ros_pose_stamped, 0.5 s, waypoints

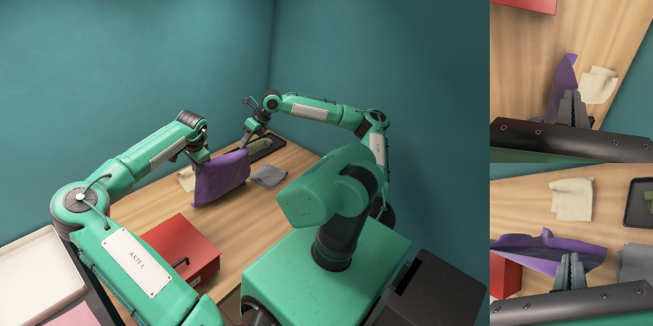R 601 -277 219, 28 40 -87, 28 -90 -33, 3. L 600 -56 219, 20 -15 -97, 98 0 20, 2. Base. Camera -63 374 841, 56 -56 -61, -69 -72 3
right_pose: {position: {x: 0.6011, y: -0.2767, z: 0.2193}, orientation: {x: -0.961, y: -0.112, z: -0.166, w: 0.191}}
right_gripper: {position: 0.0025}
left_pose: {position: {x: 0.5996, y: -0.0559, z: 0.2186}, orientation: {x: 0.706, y: 0.697, z: 0.020, w: 0.124}}
left_gripper: {position: 0.0019}
base: {forward: 0.0000, left: 0.0000, turn_left: 0.000}

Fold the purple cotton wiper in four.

right_pose: {position: {x: 0.5524, y: -0.2771, z: 0.1757}, orientation: {x: -0.964, y: -0.108, z: -0.149, w: 0.191}}
right_gripper: {position: 0.0032}
left_pose: {position: {x: 0.5513, y: -0.0564, z: 0.1752}, orientation: {x: 0.706, y: 0.699, z: 0.012, w: 0.117}}
left_gripper: {position: 0.0027}
